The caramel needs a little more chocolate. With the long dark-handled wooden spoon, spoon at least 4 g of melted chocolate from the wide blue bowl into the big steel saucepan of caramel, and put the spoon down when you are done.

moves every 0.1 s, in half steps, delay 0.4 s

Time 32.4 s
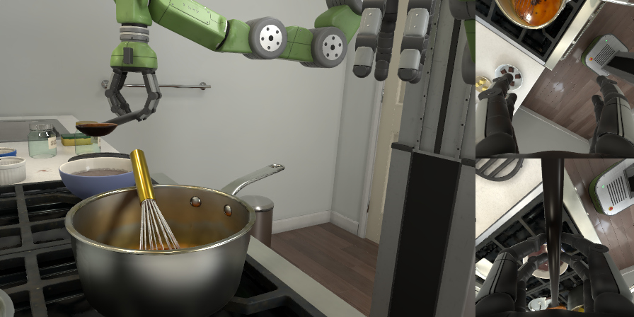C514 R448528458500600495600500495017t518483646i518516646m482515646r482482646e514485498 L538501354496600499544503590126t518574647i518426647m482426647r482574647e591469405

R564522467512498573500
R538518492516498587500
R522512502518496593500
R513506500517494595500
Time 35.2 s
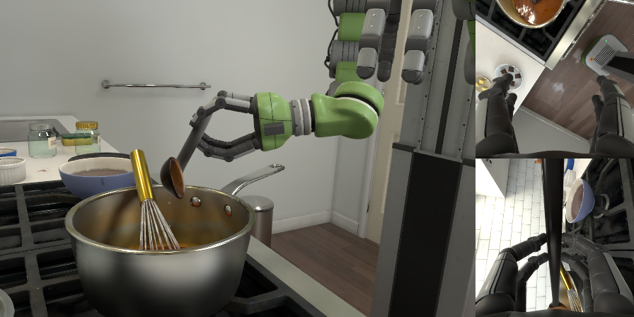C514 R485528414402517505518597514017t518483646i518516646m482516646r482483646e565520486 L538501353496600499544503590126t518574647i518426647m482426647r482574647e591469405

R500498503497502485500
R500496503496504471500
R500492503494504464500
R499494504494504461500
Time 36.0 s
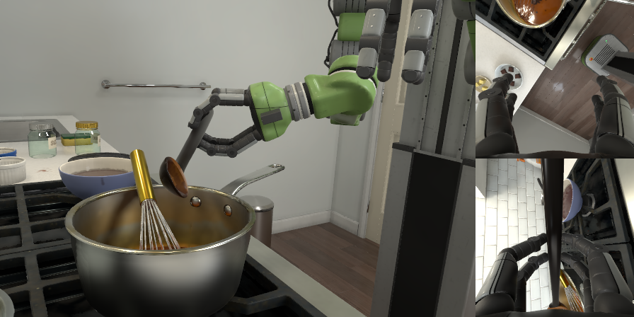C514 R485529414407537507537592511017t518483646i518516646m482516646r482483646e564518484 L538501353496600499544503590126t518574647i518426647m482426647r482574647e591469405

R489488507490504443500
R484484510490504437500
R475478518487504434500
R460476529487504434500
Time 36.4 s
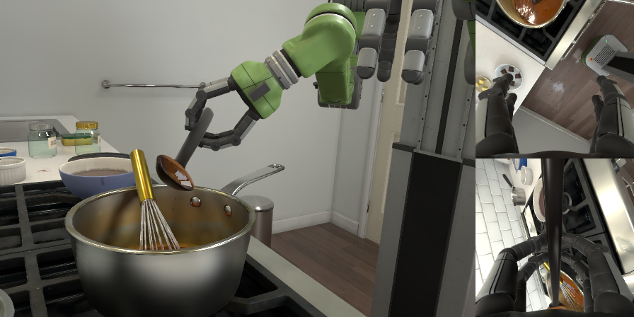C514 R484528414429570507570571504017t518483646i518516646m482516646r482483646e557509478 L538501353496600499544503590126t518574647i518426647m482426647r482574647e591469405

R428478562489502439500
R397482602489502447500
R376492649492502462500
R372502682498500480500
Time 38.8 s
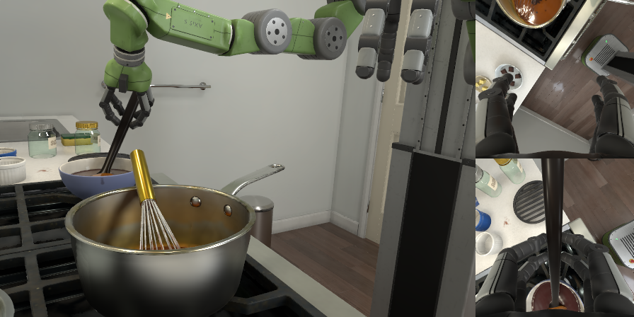C514 R438533474483585551599516506017t518483646i518516646m482516646r482483646e514483485 L538501353496600499544503590126t518574647i518426647m482426647r482574647e591469405

hold
hold
hold
hold
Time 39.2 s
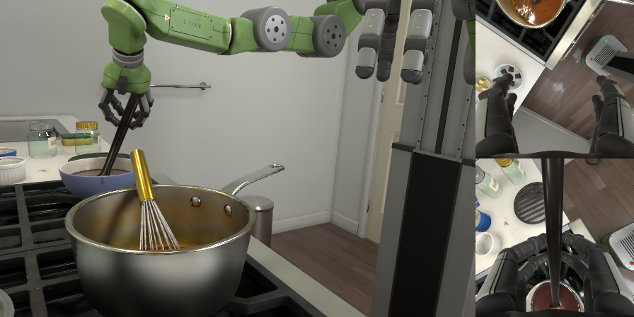C514 R438533474483584552599516506017t518483646i518516646m482516646r482483646e514482484 L538501353496600499544503590126t518574647i518426647m482426647r482574647e591469405

R506500502
hold
hold
hold
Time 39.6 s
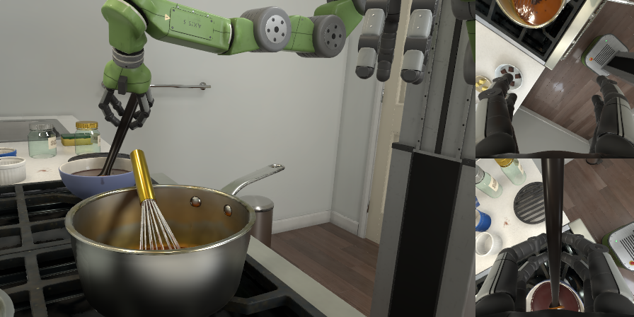C514 R438533474483584552599516506017t518483646i518516646m482516646r482483646e514482484 L538501353496600499544503590126t518574647i518426647m482426647r482574647e591469405

R503502500496500499500
R501506498490502497500
R503510503483504496500
R504514508478504495500
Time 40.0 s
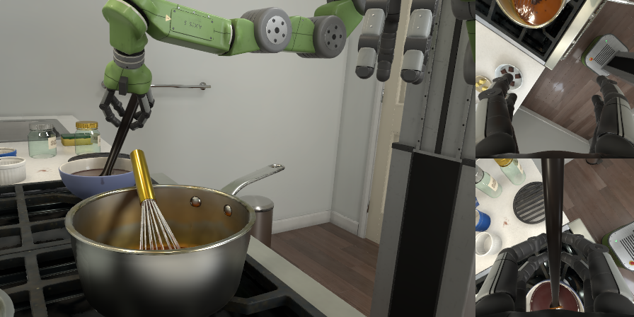C514 R439533474483584552599516506017t518483646i518516646m482516646r482483646e514482484 L538501353496600499544503590126t518574647i518426647m482426647r482574647e591469405

R504518517475504495500
R503518521471504494500
R505520525465502495500
R505524525461502494500
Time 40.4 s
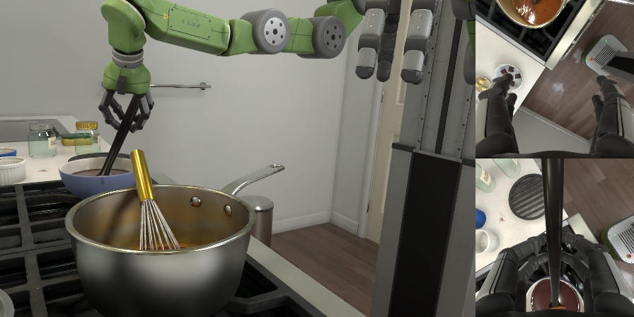C514 R439536473487589543599513503017t518483646i518516646m482516646r482483646e514484487 L538501353496600499544503590126t518574647i518426647m482426647r482574647e591469405

R505528522457502493500
R502526520457502493500
R499514517467502493500
R497498516480500493500
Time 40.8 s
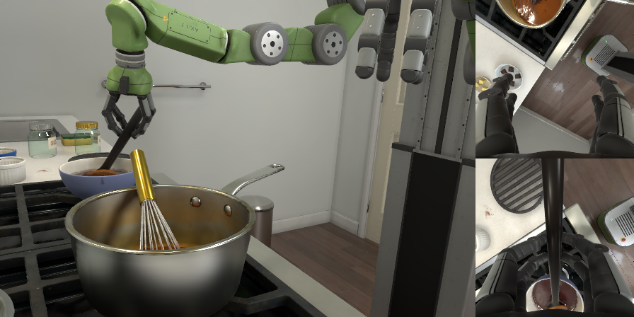C514 R439540476491596525600510499017t518483646i518516646m482516646r482483646e514489493 L538501353496600499544503590126t518574647i518426647m482426647r482574647e591469405

R491486521488500495500
R487484525491500495500
R485484527
R488486524497500497500
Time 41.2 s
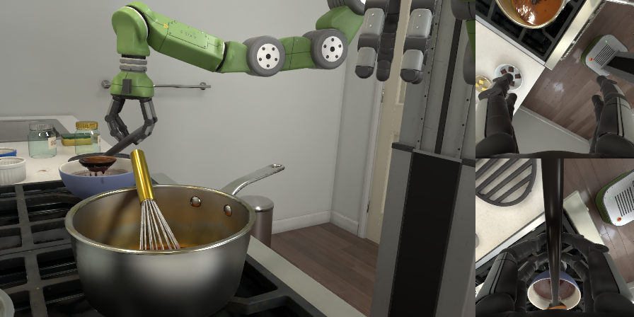C514 R439544479497600498600503496017t518483646i518516646m482516646r482483646e514495504 L538501354496600499544503590126t518574647i518426647m482426647r482574647e591469405

R493486518
R497486513
R499488507
R501490506
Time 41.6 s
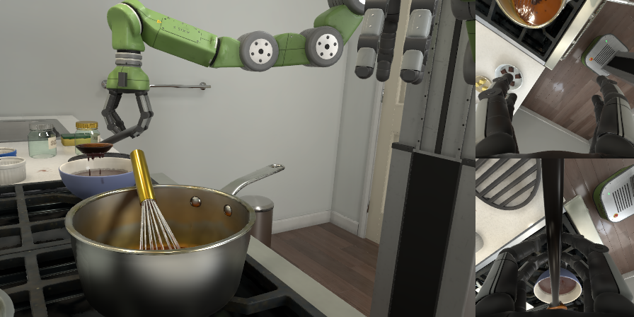C514 R436542484499600494600500496017t518483646i518516646m482516646r482483646e511493507 L538501353496600499544503590126t518574647i518426647m482426647r482574647e591469405

R501490506
R501492506
R501492506
R503494505
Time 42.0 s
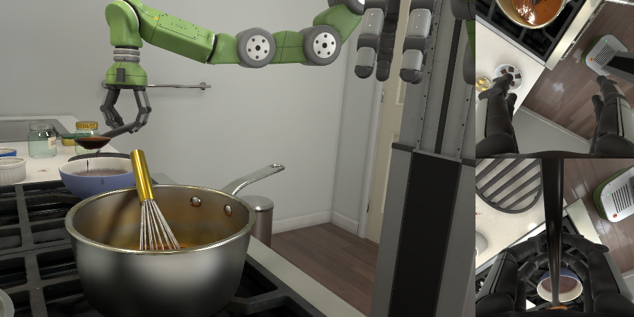C514 R435540486500600494600500496017t518483646i518516646m482516646r482483646e509491508 L538501354496600499544503590126t518574647i518426647m482426647r482574647e591469405

R505494504
R508492494
R528470445
R556448380503500500500
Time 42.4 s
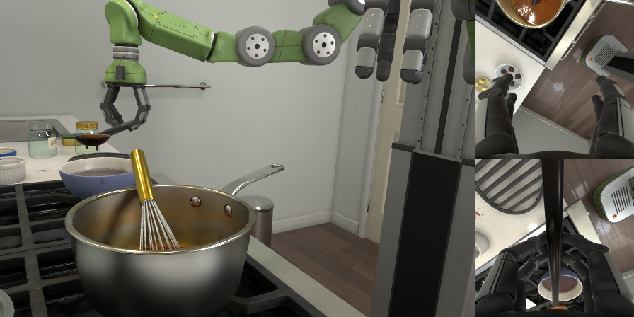C514 R434538487500600494600500496017t518483646i518516646m482516646r482483646e509490509 L538501353496600499544503590126t518574647i518426647m482426647r482574647e591469405

R597432302
R633430249502498501500
R664460244499498507500
R675494271498500514500
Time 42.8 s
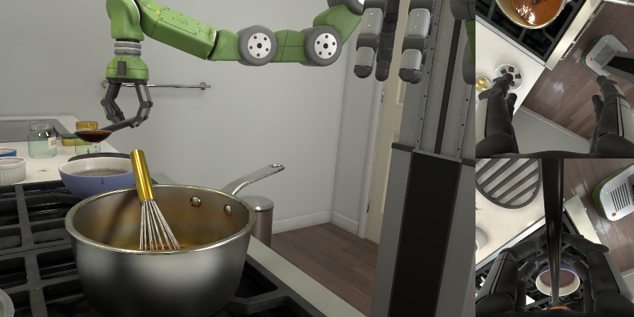C514 R438535480500600494600500496017t518483646i518516646m482516646r482483646e510489507 L538501354496600499544503590126t518574647i518426647m482426647r482574647e591469405

R646520346503500531500
R603522414507500550500
R564522467514498571500
R538516492516498587500
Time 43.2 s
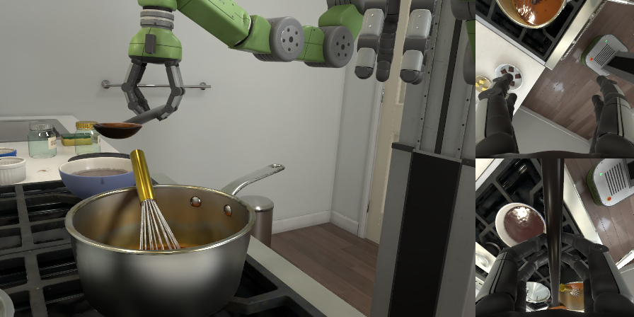C514 R465525431496600495600504496017t518483646i518516646m482516646r482483646e522486484 L538501353496600499544503590126t518574647i518426647m482426647r482574647e591469405

R523512501517496595500
R513508500517494595500
R508502499517492589500
R504498501514492580500
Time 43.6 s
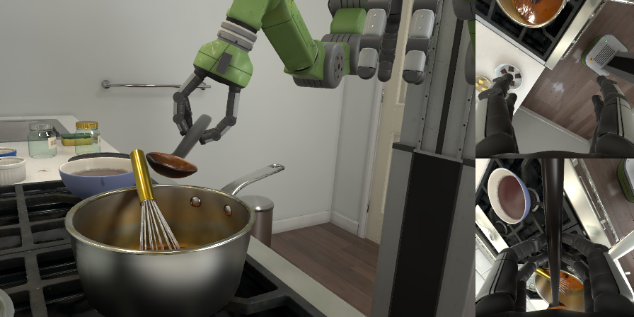C514 R484529414456590503590544499017t518483646i518516646m482516646r482483646e544500475 L538501353496600499544503590126t518574647i518426647m482426647r482574647e591469405

R503500503509492565500
R502502504506494546500
R500500503504496527500
R499500504501498511500
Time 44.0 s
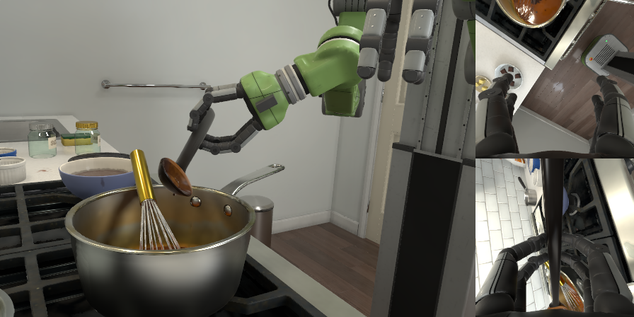C514 R485529414408539508540591510017t518483646i518516646m482516646r482483646e563518483 L539501353496600499544503590126t518574647i518426647m482426647r482574647e591469405

Rm500476489r500523490
hold
R500498503
hold
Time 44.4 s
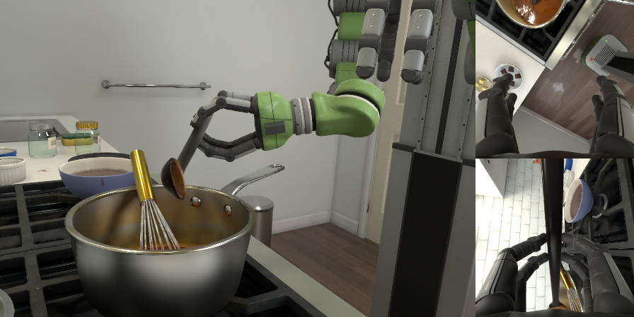C514 R485528414402518506518597514017t518483646i518516646m482516646r482483646e565522486 L538501353496600499544503590126t518574647i518426647m482426647r482574647e591469405

hold
hold
hold
hold
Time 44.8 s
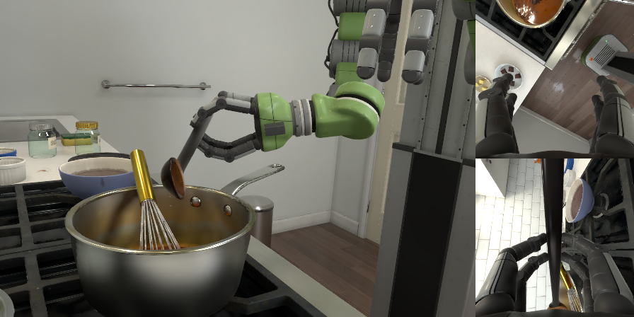C514 R485529414402518505518597514017t518483646i518516646m482516646r482483646e566522486 L538501353496600499544503590126t518574647i518426647m482426647r482574647e591469405

R499498504
hold
hold
hold
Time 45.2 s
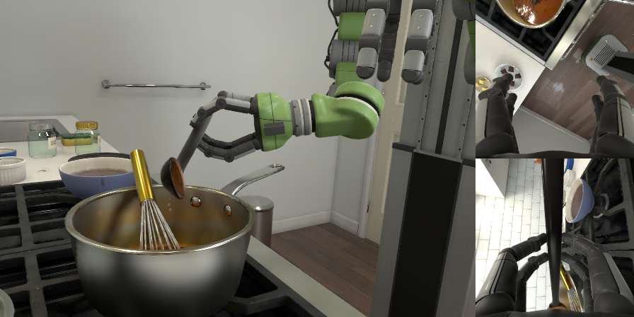C514 R485529414402518505518597514017t518483646i518516646m482516646r482483646e565522486 L538501353496600499544503590126t518574647i518426647m482426647r482574647e591469405

hold
hold
hold
hold
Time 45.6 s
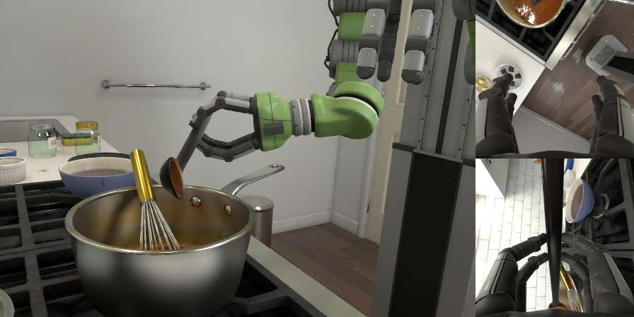C514 R485529414402518505518597514017t518483646i518516646m482516646r482483646e565522486 L538501353496600499544503590126t518574647i518426647m482426647r482574647e591469405

hold
hold
hold
hold
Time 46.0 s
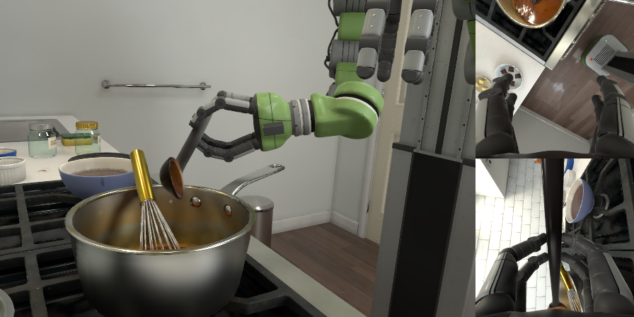C514 R485529414402518505518597514017t518483646i518516646m482516646r482483646e565522486 L538501353496600499544503590126t518574647i518426647m482426647r482574647e591469405

hold
hold
hold
R500496503499502486500
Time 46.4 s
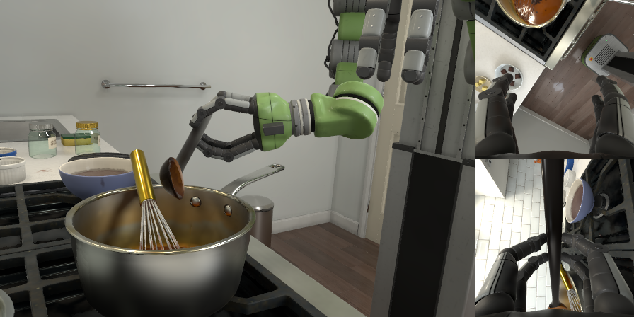C514 R485529414402518505518597514017t518483646i518516646m482516646r482483646e565522486 L538501353496600499544503590126t518574647i518426647m482426647r482574647e591469405

R500496503496504471500
R500494503494504464500
R500496503492504460500
R497494503493506455500
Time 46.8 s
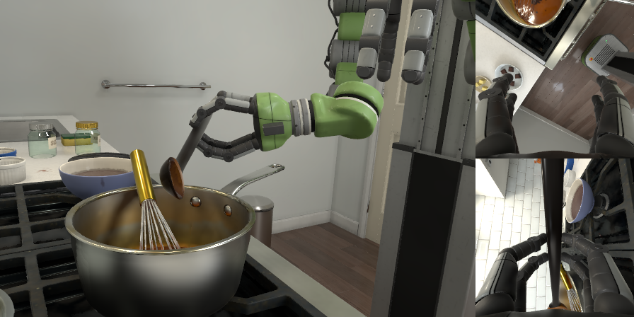C514 R485529414402519506519597514017t518483646i518516646m482516646r482483646e565522486 L538501353496600499544503590126t518574647i518426647m482426647r482574647e591469405

R495492503493506452500
R497492503491504451500
R495490503489504447500
R489488507489504441500
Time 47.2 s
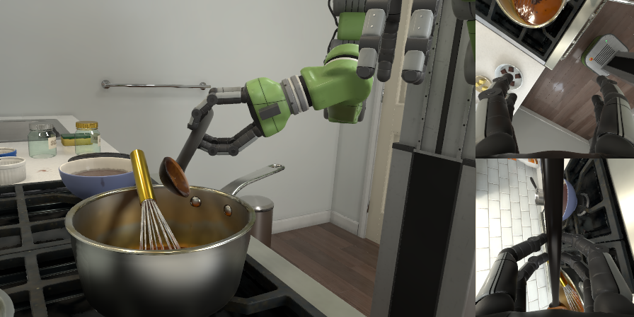C514 R485529414411544507545589509017t518483646i518516646m482516646r482483646e563518483 L538501353496600499544503590126t518574647i518426647m482426647r482574647e591469405

R484484510490504437500
R475480518488504433500
R460478529487504434500
R428478562489502439500
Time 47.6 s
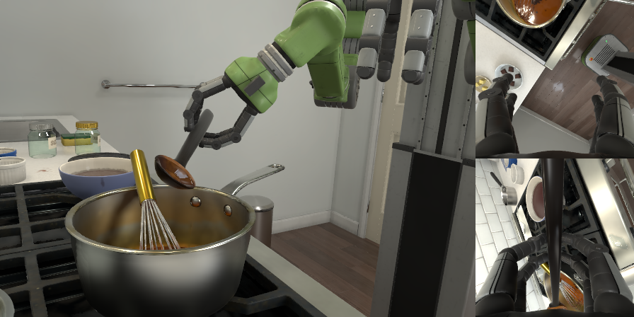C514 R484528414437577506577563502017t518483646i518516646m482516646r482483646e553508477 L538501353496600499544503590126t518574647i518426647m482426647r482574647e591469405

R397482602491500445500
R377490648494502464500
R372502682497502482500
R380520697502502494500
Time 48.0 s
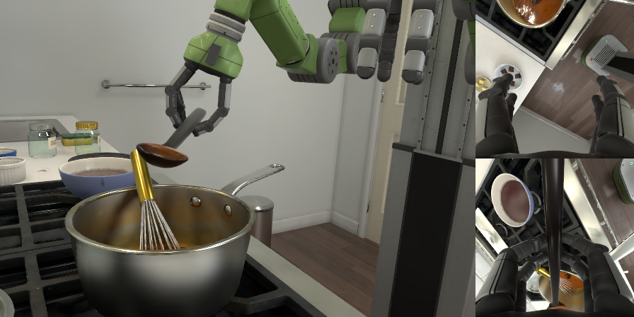C514 R479526418473596501596527497017t518483646i518516646m482516646r482483646e541497475 L538501353496600499544503590126t518574647i518426647m482426647r482574647e591469405

R395532689509500502500
R429536641516500506500
R463528589522500508500
R486516551528500507500
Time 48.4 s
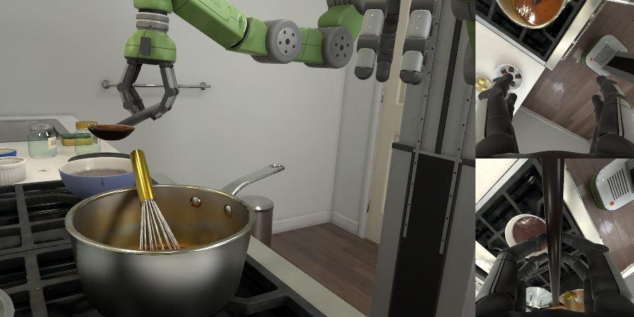C514 R453525449496600498600504496017t518483646i518516646m482516646r482482646e521487487 L538501353496600499544503590126t518574647i518426647m482426647r482574647e591469405

R497510531530498507500
R501504514530498507500
R503502503530498507500
R504498493528496510500
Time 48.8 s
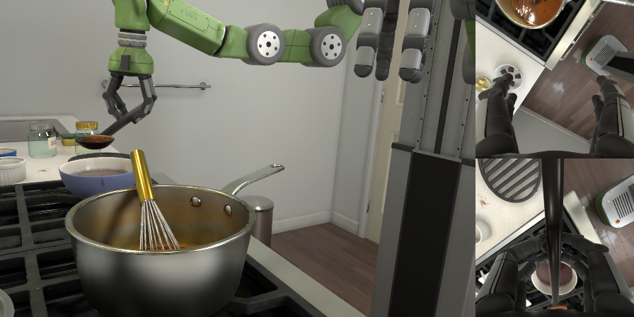C514 R439532477493599512600507496017t518483646i518516646m482516646r482482646e513489499 L538501354496600499544503590126t518574647i518426647m482426647r482574647e591469405

R502496486527496512500
R503498484524496509500
R501498483522496505500
R502500486517498501500
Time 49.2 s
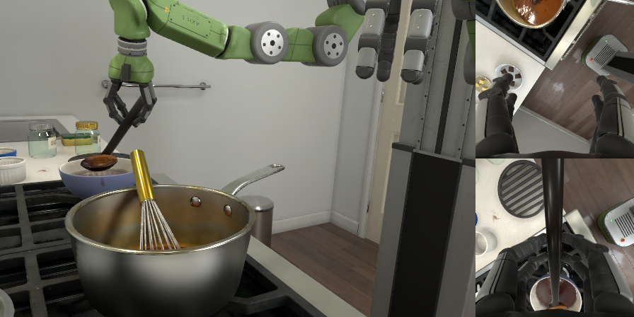C514 R439533479487594532599513501017t518483646i518516646m482516646r482482646e515488494 L538501353496600499544503590126t518574647i518426647m482426647r482574647e591469405

R502500488514500499500
R502500491511500499500
R504500493510500501500
hold
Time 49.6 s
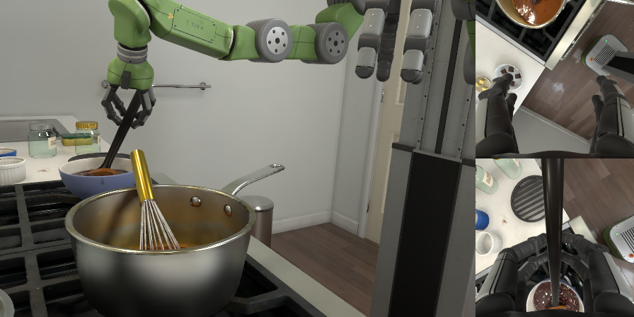C514 R439533476483588545598517505017t518483646i518516646m482516646r482482646e516487489 L538501353496600499544503590126t518574647i518426647m482426647r482574647e591469405

R503498500
hold
R503498503
hold
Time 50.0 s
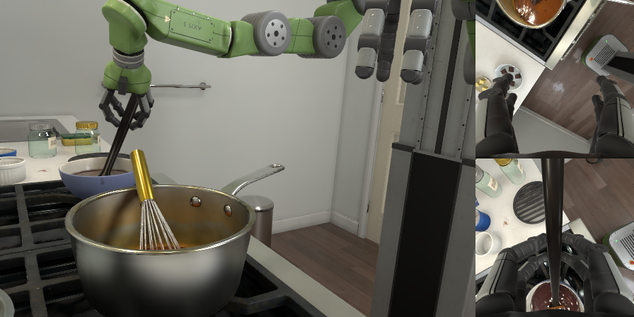C514 R438533474483584552599516506017t518483646i518516646m482516646r482482646e514483484 L538501353496600499544503590126t518574647i518426647m482426647r482574647e591469405

hold
hold
hold
hold
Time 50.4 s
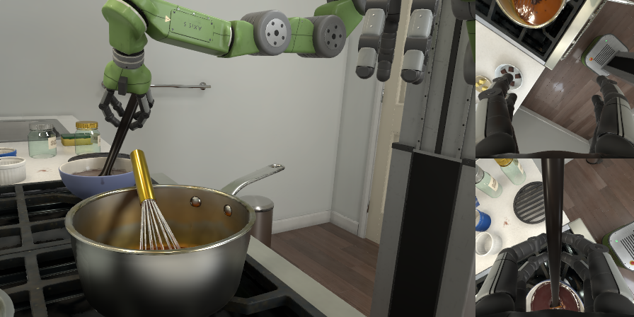C514 R438533474483584552599516506017t518483646i518516646m482516646r482482646e514483484 L538501353496600499544503590126t518574647i518426647m482426647r482574647e591469405

R504498501
hold
hold
hold
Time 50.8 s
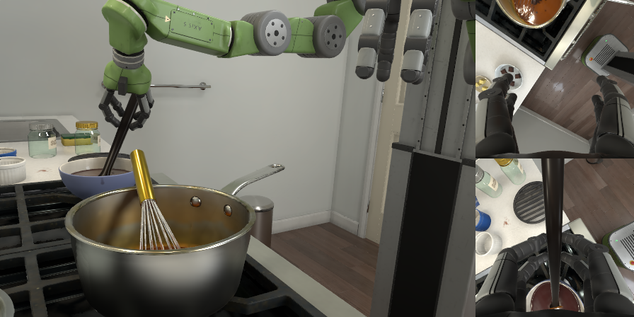C514 R438533474483584552599516506017t518483646i518516646m482516646r482482646e514483484 L538501353496600499544503590126t518574647i518426647m482426647r482574647e591469405

R504504501496500499500
R503508500490502497500
R503512503484504494500
R504512508480504496500
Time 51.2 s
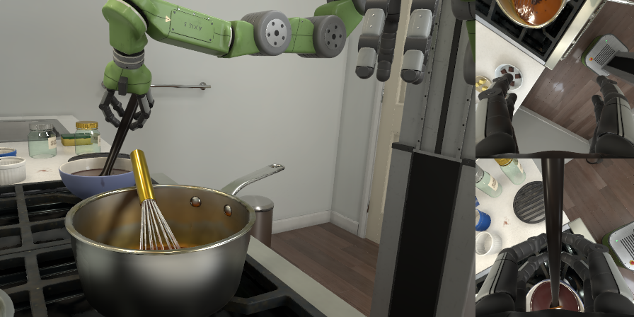C514 R439533473483584552599516506017t518483646i518516646m482516646r482482646e514483484 L538501353496600499544503590126t518574647i518426647m482426647r482574647e591469405

R504516517475504495500
R505518522471502494500
R504520524464504493500
R505524525461504494500
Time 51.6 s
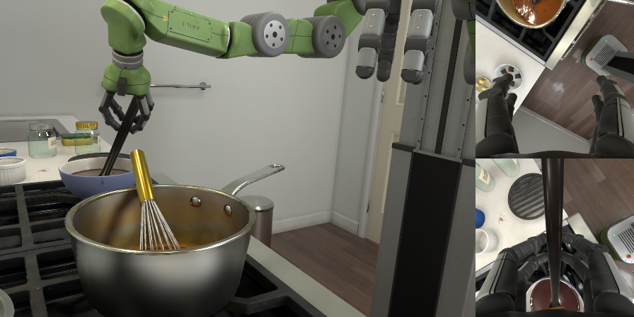C514 R439536473486588545599514503017t518483646i518516646m482516646r482482646e513484485 L538501353496600499544503590126t518574647i518426647m482426647r482574647e591469405

R505528522457502493500
R505528519457502493500
R500514516467502493500
R494498516480500493500
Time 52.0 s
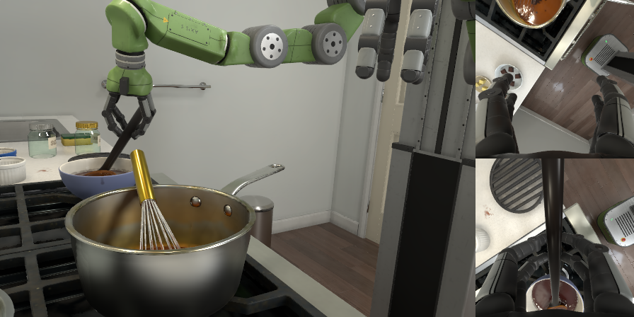C514 R439540476491597525600510498017t518483646i518516646m482516646r482482646e514490493 L538501353496600499544503590126t518574647i518426647m482426647r482574647e591469405

R488486521488500495500
R487484528491500495500
R488484527
R490484525496500499500
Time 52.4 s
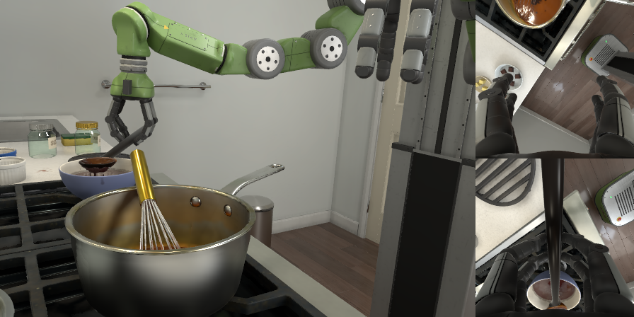C514 R439545479496600499600504495017t518483646i518516646m482516646r482482646e514497503 L538501354496600499544503590126t518574647i518426647m482426647r482574647e591469405

R493486518
R495488512
R499490507
R501490506
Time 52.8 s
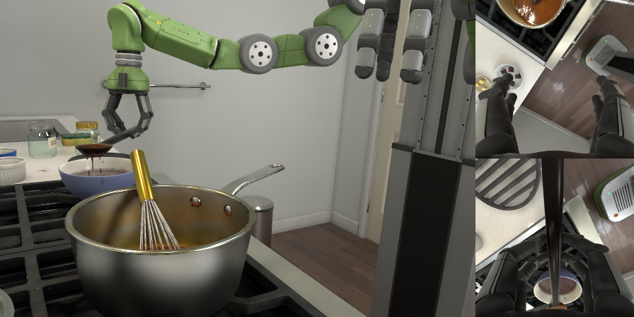C514 R436542484499600494600500495017t518483646i518516646m482516646r482482646e511494507 L538501353496600499544503590126t518574647i518426647m482426647r482574647e591469405

R501490506
R501490506
R501492506
R502492504
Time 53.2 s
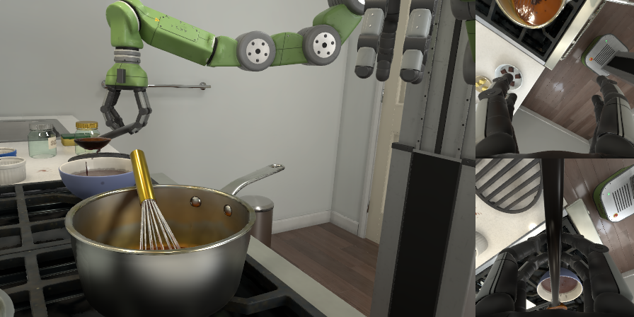C514 R435540486499600493600500495017t518483646i518516646m482516646r482482646e509492508 L538501354496600499544503590126t518574647i518426647m482426647r482574647e591469405

R505494504
R508492494
R528472445503500500500
R554448381
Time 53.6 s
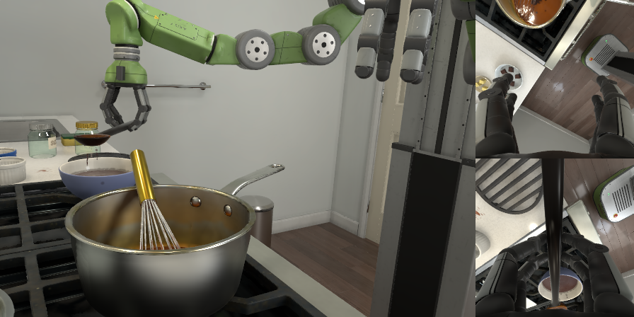C514 R434539487499600493600500495017t518483646i518516646m482516646r482482646e509492509 L538501353496600499544503590126t518574647i518426647m482426647r482574647e591469405

R596430304503500500500
R635430251
R667460241499498504500
R675496271498498514500
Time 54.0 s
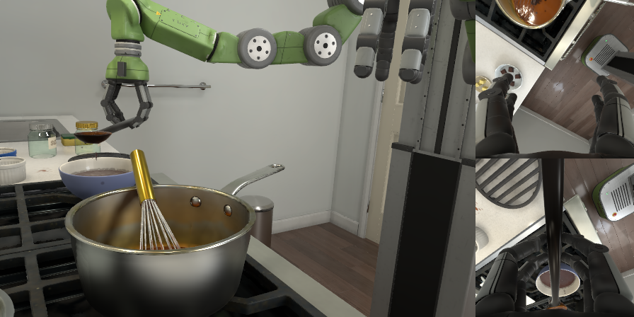C514 R437535480499600494600500495017t518483646i518516646m482516646r482482646e510491507 L538501354496600499544503590126t518574647i518426647m482426647r482574647e591469405

R646520346503498531500
R604522415509500552500
R564522467512500573500
R537516489516498587500
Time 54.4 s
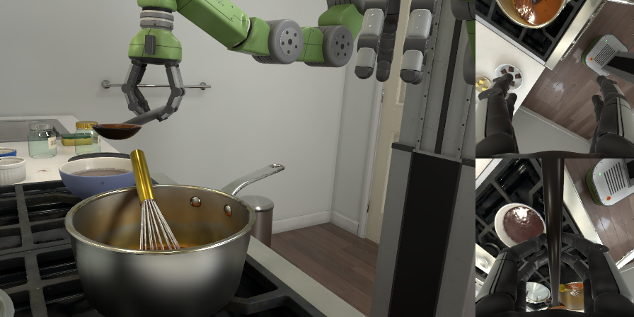C514 R465525431497600495600503496017t518483646i518516646m482516646r482482646e521488484 L538501353496600499544503590126t518574647i518426647m482426647r482574647e591469405

R523512501518496593500
R514508502517494595500
R508504499517492589500
R506498499514490580500
